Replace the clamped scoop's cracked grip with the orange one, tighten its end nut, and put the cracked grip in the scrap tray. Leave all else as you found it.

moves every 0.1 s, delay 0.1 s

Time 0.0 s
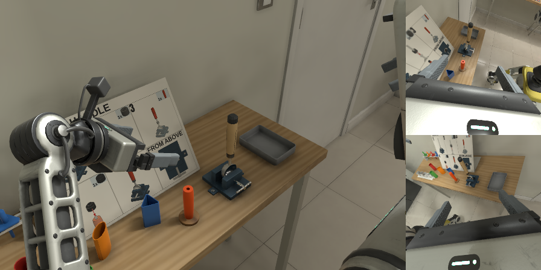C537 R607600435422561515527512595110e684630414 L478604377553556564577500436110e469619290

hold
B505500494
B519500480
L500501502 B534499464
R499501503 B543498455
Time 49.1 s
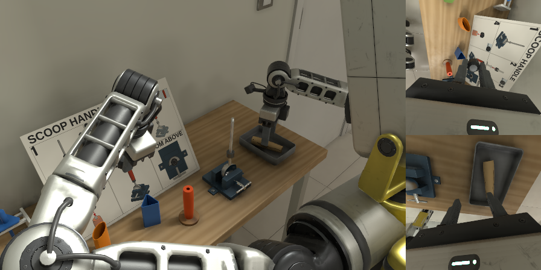C537 R552671467496600501543501590060e623633452 L460625389473592528439461569026e459589304

R492484446503494510500
R487485447503494510500
R479487449502494509500
R473489451502495508500
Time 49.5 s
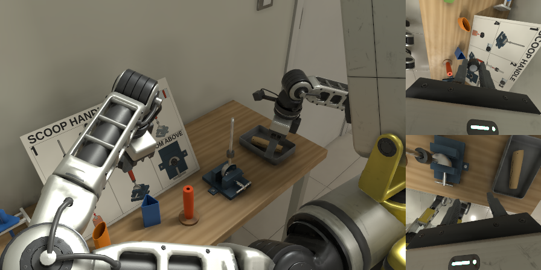C537 R549664444481598506535501594060e626634452 L460625388473592528439461569026e459589304

R466491454502496507500
R462493457502496506500
R457495462501496506500
R454498467501497506500
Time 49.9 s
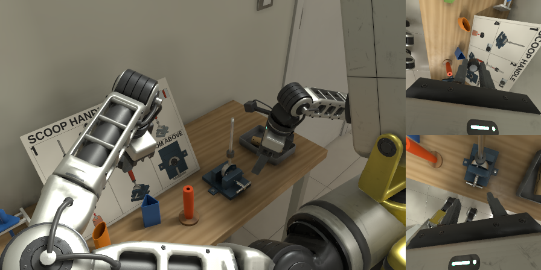C537 R535660425471595508528501596060e611635451 L460625389473592528439461569026e459589304

R450500472502497505500
R448502477502497505500
R448504482501498504500
R452504486501498504500
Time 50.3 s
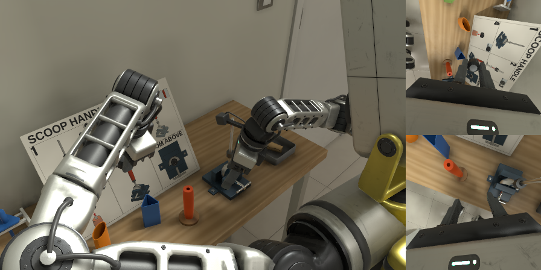C537 R514660412464593509524500597060e590634445 L460625388473592528439461569026e459589304

R465502491501498503500
R479501495501499503500
R490501498
R496501500
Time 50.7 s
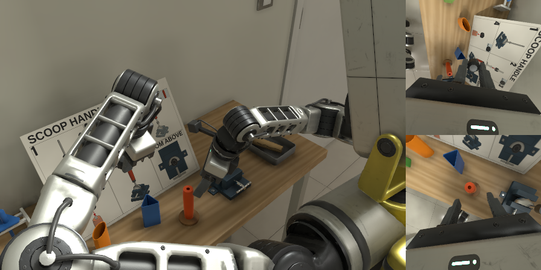C537 R499661408460591509522500598060e579633439 L460625388473592528439461569026e459589304

R498501500
hold
R500500500
hold
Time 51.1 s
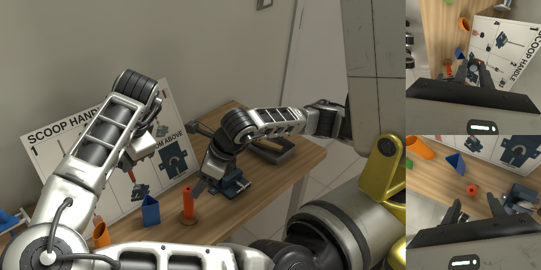C537 R498661407459591509522500598060e578633439 L460625389473592528439461569026e459589304

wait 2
R498505500
R495511501
R490521502
R486528502
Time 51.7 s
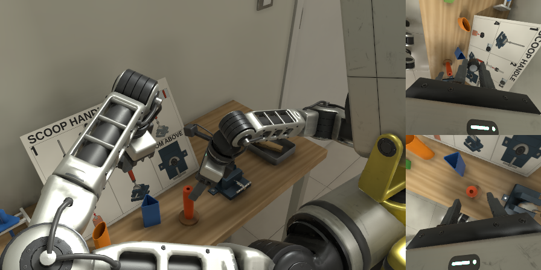C537 R496664408459591509522500598060e578634439 L460625389473592528439461569026e459589304

R486531502
R487528503
R490521502
R494513501
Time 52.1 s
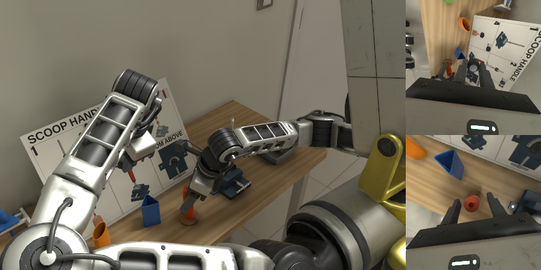C537 R490677409459591509522500598060e577639436 L460625389473592528439461569026e459589304

R497506501
hold
R500500500
R500500500500499500460
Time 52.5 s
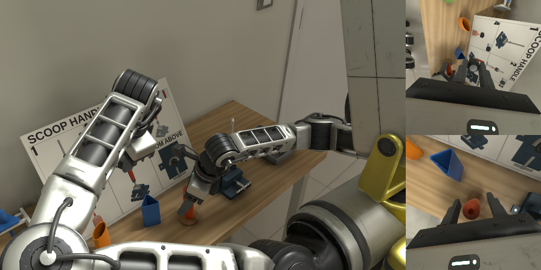C537 R489679409459591509522500598060e576640434 L460625389473592528439461569026e459589304

R500500500500499500460
R500500500499500500467
hold
hold
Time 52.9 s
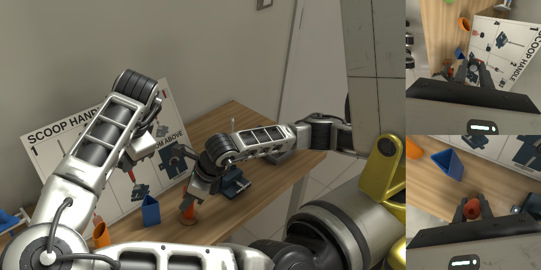C537 R489679409459591508521501598026e576640435 L460625389473592528439461569026e459589304

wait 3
R500494500
R500485500
R500472500
R501461501
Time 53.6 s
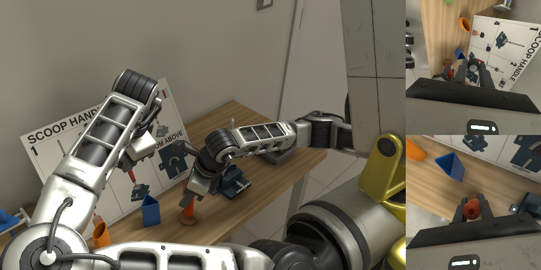C537 R489675409459591508521501598026e576639435 L460625389473592528439461569026e459589304

R505454504500502500500
R510452509500503500500
R515453514500504500500
R519455518500505500500
